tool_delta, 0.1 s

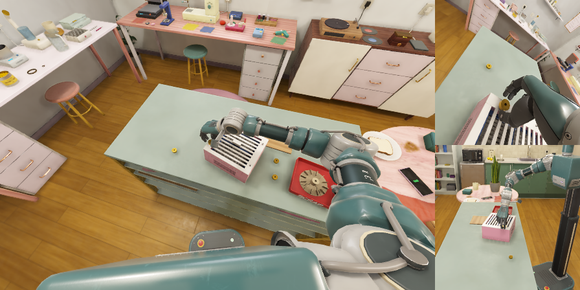R -35 605 396, -1 100 1, -83 -1 56, 32, tips 15 23 124, 23 70 125, 6 70 125, -10 41 62, -21 38 57. Base. Head -5 58. Camera 738, 0 85 53, 100 0 0

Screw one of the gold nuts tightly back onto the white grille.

R498499500500501464499t500501500i500499500m500500500r500500502l500500502 B500500500 E501499
